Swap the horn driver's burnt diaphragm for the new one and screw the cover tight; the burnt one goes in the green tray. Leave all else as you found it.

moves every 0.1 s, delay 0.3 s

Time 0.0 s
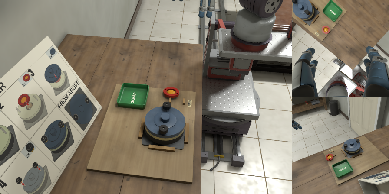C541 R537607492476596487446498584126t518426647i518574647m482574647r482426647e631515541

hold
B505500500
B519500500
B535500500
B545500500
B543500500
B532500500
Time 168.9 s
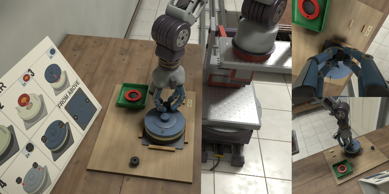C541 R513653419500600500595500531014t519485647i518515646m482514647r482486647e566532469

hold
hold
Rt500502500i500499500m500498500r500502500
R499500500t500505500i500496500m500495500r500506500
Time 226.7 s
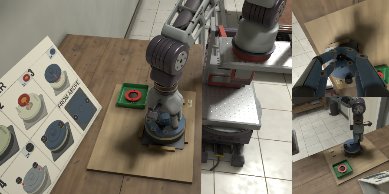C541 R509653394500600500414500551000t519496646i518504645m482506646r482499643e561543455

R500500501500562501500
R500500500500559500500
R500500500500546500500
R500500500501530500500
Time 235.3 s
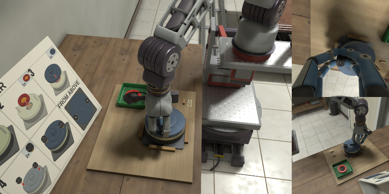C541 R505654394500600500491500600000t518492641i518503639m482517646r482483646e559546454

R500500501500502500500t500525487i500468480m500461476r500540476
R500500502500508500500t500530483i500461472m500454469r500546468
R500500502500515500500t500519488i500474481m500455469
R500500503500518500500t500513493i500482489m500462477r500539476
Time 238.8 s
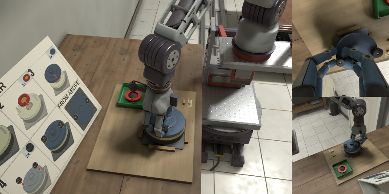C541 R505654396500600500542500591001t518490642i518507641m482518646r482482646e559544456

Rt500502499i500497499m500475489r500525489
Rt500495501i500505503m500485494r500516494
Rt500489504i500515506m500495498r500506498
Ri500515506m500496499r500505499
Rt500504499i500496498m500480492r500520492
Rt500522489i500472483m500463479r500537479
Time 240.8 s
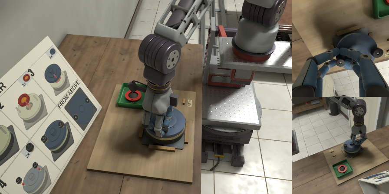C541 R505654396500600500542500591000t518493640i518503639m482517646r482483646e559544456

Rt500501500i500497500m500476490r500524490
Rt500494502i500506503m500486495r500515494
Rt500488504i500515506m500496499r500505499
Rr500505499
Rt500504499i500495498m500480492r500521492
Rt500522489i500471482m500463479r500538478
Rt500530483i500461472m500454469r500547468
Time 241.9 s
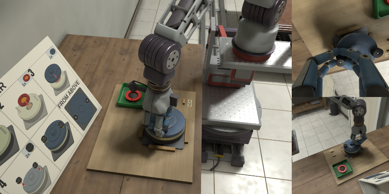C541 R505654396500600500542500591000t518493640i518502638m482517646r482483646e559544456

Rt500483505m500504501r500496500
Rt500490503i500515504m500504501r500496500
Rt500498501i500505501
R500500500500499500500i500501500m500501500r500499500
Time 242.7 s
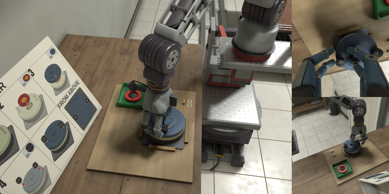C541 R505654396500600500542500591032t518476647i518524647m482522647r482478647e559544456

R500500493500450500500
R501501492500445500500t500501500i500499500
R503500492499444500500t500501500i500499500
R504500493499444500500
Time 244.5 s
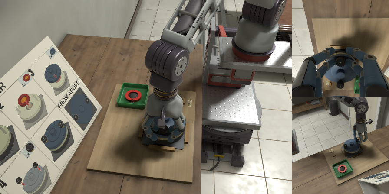C541 R508654390500600500401500513026t518479646i518521647m482520647r482479647e561546452

Rt500508497i500488495m500484494r500515495
Rt500518491i500473486m500468484r500530485
R500500500500502500500t500528484i500461474m500456471r500543473
R499500500500508500500t500521487i500471480
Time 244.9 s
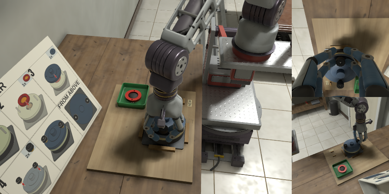C541 R508654390500600500401500513016t518484646i518516647m482519647r482481647e561546452

R497500500500516500500t500514493i500481489m500463479r500535480
R495500502500532500500t500506496i500491495m500472486r500527487
R493500503500546500500t500500499i500499500m500481492r500518493
R493500505500553500500t500493502i500509503m500490497r500508497
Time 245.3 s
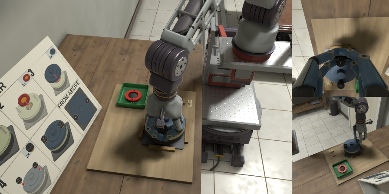C541 R508654390500600500402500518000t518493642i518502640m482517646r482483646e561546452

R494500505500553500500t500491503i500513505m500494499r500505499
R495499503500542501500i500511504
R497500502500527500500t500508497i500490495m500477490r500523491
R499500501500513500500t500523488i500469481m500461477r500539478
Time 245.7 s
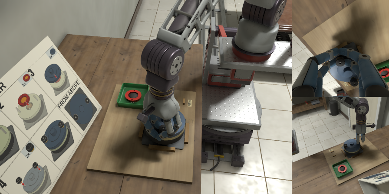C541 R506654391500600500426500567000t518490643i518504641m482517646r482482646e559546453

Rt500529482i500462472m500452466r500547467
Rt500520487i500473480m500453467r500546468
Rt500514491i500481487m500459475r500539476
Rt500508496i500489494m500467483r500531484
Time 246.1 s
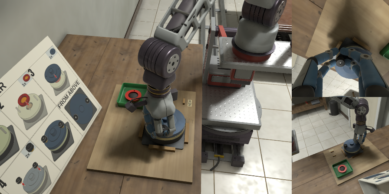C541 R505654392500600500461500592000t518492642i518503640m482517647r482483646e559546454

Rt500501499i500498499m500476489r500523490
Rt500494502i500507504m500485495r500513495
Rt500489504i500515506m500494498r500504499
hold
Rt500504498i500496497m500480491r500519492
Rt500521489i500472484m500463479r500536480
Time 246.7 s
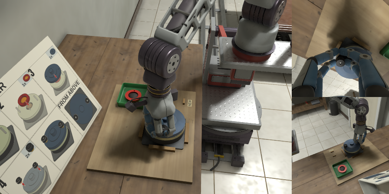C541 R505654392500600500461500592000t518489642i518505641m482517647r482482647e559546454

Rt500530482i500460472m500452466r500547467
Rt500521487i500471479m500453467r500546468
Rt500513493i500482489m500460476r500539477
Rt500507496i500490495m500468483r500531484
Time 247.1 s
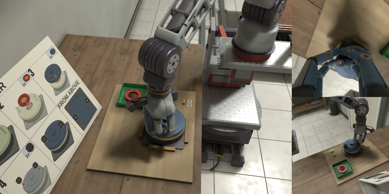C541 R505654392500600500461500592000t518492641i518503639m482517646r482483646e559546454

Rt500501499i500499500m500476489r500522490
Rt500494503i500508504m500486495r500513496
Rt500489504i500516506m500494498r500504498
Ri500514506r500505499
Rt500508496i500490495m500474488r500524489
Rt500525487i500467479m500458475r500540476
Rt500529483i500461472m500452467r500546468
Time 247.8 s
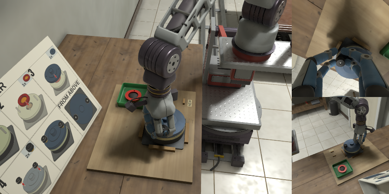C541 R505654392500600500461500592012t518484644i518512643m482518647r482482646e559546454

Rt500519488i500474480m500453467
Rt500512493i500482489m500460476r500539477
Rt500506497i500491495m500468483r500531484
Rt500499500i500499500m500476489r500522490
Rt500493503i500508504m500486495r500513496
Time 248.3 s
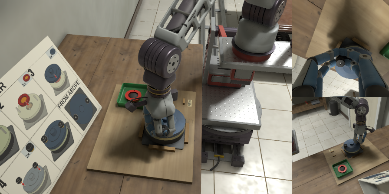C541 R505654392500600500461500592000t518492640i518503639m482517646r482483646e559546454

Rt500488505i500516507m500494499r500505499
R500500500t500490504i500514506m500494498r500505499
Rt500508496i500490495m500474488r500524489
Rt500525487i500467479m500458474r500540476
Rt500530483i500461472m500452467r500547468
Rt500519488i500474481m500453467r500546468
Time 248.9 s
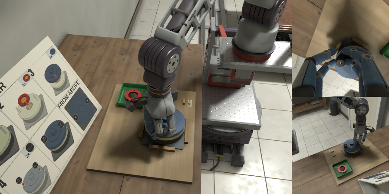C541 R505654392500600500461500592017t518482645i518515645m482518647r482482647e559546454

Rt500512493i500483489m500460475r500539476
Rt500506497i500491495m500468483r500531484
Rt500499500i500499500m500476489r500522490
Rt500492503i500508505m500486495r500513496
Rt500487505i500516507m500494499r500505499
Rt500493503i500509504m500488496r500511497
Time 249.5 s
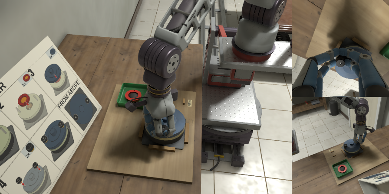C541 R505654392500600500461500592000t518492640i518503639m482517646r482483646e559546454

Rt500512494i500485491m500469484r500530485
Rt500528484i500464475m500455470r500544471
Rt500527484i500465474m500453466r500546467
Rt500517490i500477484m500455469r500544470
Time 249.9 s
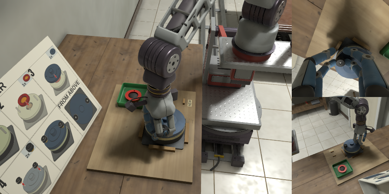C541 R505654392500600500461500592016t518482644i518514644m482518647r482482647e559546454

Rt500511494i500485491m500461477r500537478
Rt500504498i500493498m500469485r500529486
Rt500498501i500502502m500478491r500521492
Rt500491503i500511505m500488496r500511496
Rt500488504i500516506m500494498r500505498
Rt500493503i500511504m500492497r500507497
Rt500511496i500486493m500473487r500526488
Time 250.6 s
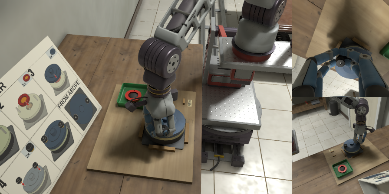C541 R505654392500600500461500592000t518490641i518503640m482517647r482483646e559546454

Rt500527486i500465478m500457473r500542474
Rt500529484i500462474m500453467r500546469
Rt500519488i500475482
Rt500514492i500482488m500459474r500540475
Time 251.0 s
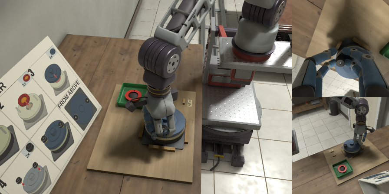C541 R505654392500600500461500592002t518489642i518507641m482517646r482482646e559546454

Rt500507496i500490495m500466482r500533483
Rt500501499i500498499m500475488r500524489
Rt500494502i500507504m500484494r500515495
Rt500488504i500516507m500494498r500505499
Rt500489504r500505499
Rt500502499i500499499m500482493r500517493
Rt500520491i500474485m500464481r500535482
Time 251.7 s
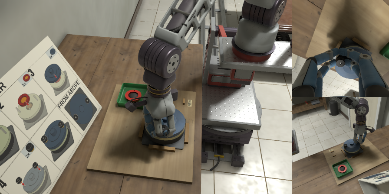C541 R505654392500600500461500592000t518490641i518503639m482517646r482483646e559546454

R500500501500505500500t500531482i500460471m500452466r500547467
R499500502500512500500t500523487i500469478m500453467r500546468
R499500503500520500500t500514493i500481489m500459475r500540476
R499500504500526500500t500507497i500490496m500467483r500532484
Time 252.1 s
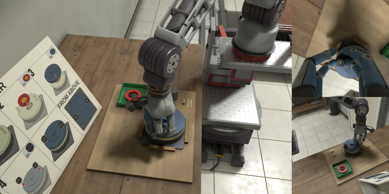C541 R505654392500600500461500592002t518489641i518507641m482517646r482483646e559546454

R500500503500523500500t500501500i500498500m500475489r500524490
R500500502t500494502i500507503m500485494r500514495
Rt500488504i500515506m500494498r500505498
Rr500505498
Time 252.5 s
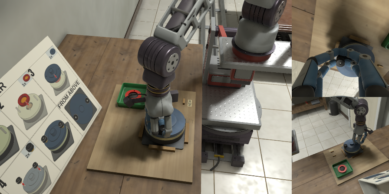C541 R504654394500600500485500599000t518492641i518502639m482517646r482483646e559545454

Rt500506497i500493496m500476489r500523490
Rt500524488i500469481m500459476r500540477
Rt500530483i500461473m500452467r500547468
Rt500520488i500474481
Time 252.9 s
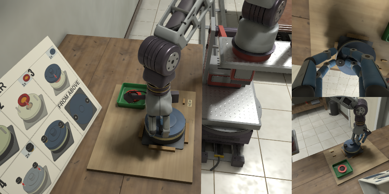C541 R505654394500600500495500600016t518482644i518514644m482518647r482481647e559545455

Rt500514492i500481488m500459474r500541475
Rt500507496i500489494m500467482r500533483
Rt500501499i500498499m500475488r500524489
Rt500494502i500507503m500484494r500515494
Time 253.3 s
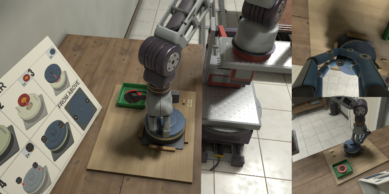C541 R505654394500600500495500600000t518492640i518502639m482516646r482483646e559545455

Rt500488505i500516507m500494499r500505499
hold
Rt500507497i500491496m500475488r500525489
Rt500525487i500468480m500458475r500541476
Rt500530482i500461472m500452466r500547467
Rt500520488i500473480m500454468r500546469
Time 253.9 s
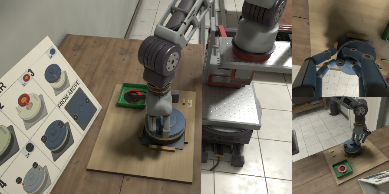C541 R505654394500600500495500600017t518482645i518514644m482518647r482481647e559545455

Rt500511493i500484489m500464478r500536479
Rt500495502i500505503m500486494r500515494
Rt500483506i500522509m500503500r500498500
Rt500482506i500524509m500505501r500496501
Rt500487504i500518506m500505500r500496501
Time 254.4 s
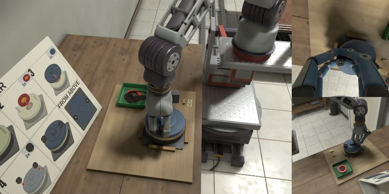C541 R505654394501600500496500600000t518492640i518502638m482516646r482483646e559545455

Rt500497501r500497500
Ri500501500m500501500
R500500499500498500500t500502500i500499500r500500499
R501500499500492500500m500499500r500501500
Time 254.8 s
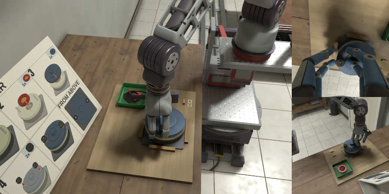C541 R504654394500600500496500600032t518475646i518523647m482521647r482479647e559545455

R503500498500483500500t500502500i500498500
R506499498500466500500
R509499498500450500500
R509499501500441500500
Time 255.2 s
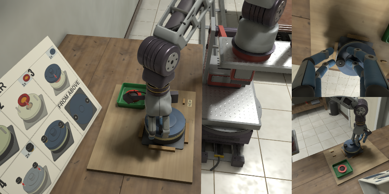C541 R504654394500600500491500600031t518476646i518524647m482522647r482478646e559545455

R508499503500439500500i500499500
R505499503499439500500t500501501
R502499501499439499500
R500500501500439499500t500501500
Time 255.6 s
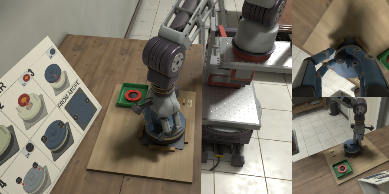C541 R507654393500600500434500575029t518478646i518522647m482521647r482479647e560544454

R500500500500438500500
R500500500499438500500
R500500500499439500500
R500500500500439500500
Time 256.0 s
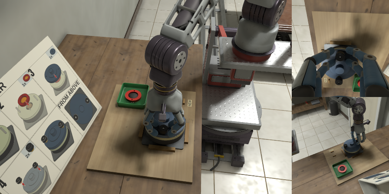C541 R509653394500600500400500499027t518479647i518522647m482521647r482479647e561543455

R500500501500439500500
R500501500500439500500
R500500500500439500500
R500500500500439500500
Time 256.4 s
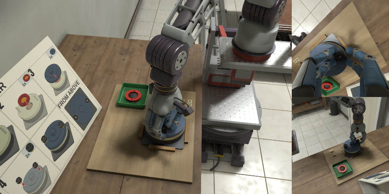C541 R509653394500600500436500423027t518479646i518522647m482521647r482480646e561543455

R499500500500439499500
R498501497500439499500
R496501494499438500500
R498501491499438500500
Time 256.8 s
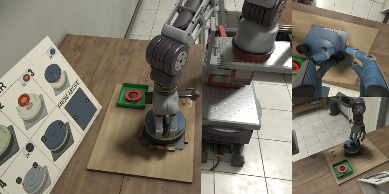C541 R509653394500600500517500402027t518479646i518522647m482521647r482479647e561543455

R501501490500441500500
R503501492500455500500
R502500495500471500500
R501500498500486500500
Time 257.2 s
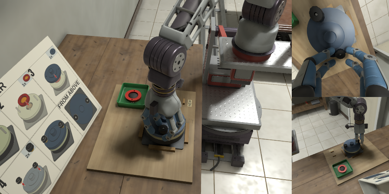C541 R508653392500600500587500450026t518479646i518522647m482521647r482479647e561545454

R501501499500495500500
hold
hold
Rt500503500i500496500m500496500r500503500
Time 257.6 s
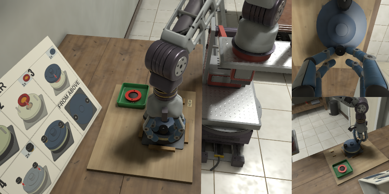C541 R509654390500600500600500495026t518479646i518522647m482521647r482479647e561546452

Rt500504500i500494500m500495500r500505500
Rt500504500m500495500
R500499501t500499500i500499499m500495500r500505500
Rt500513495i500480492m500482493r500517493
Rt500526487i500463479m500467481r500533481
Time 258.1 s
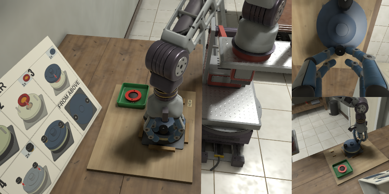C541 R509654390500600500600500496023t518480647i518520647m482519647r482481647e561546452

Rt500535479i500453467m500459469r500540469
R499500499500502500500t500529485i500460476m500474482r500526483
R498499499500508500500t500526487i500462478m500476485r500524486
R497499499500517500500t500529484i500458473m500472481r500527482
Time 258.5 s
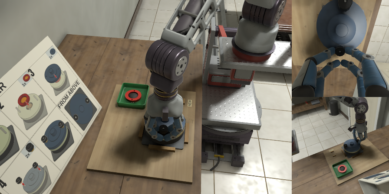C541 R509654390500600500600500495019t519482646i518517646m482505642r482494642e561546453

R494499500500535500500t500532482i500455469m500469477r500531478
R492499502500552501500r500531477
R492499504500561501500
R493499506500561500500t501531482
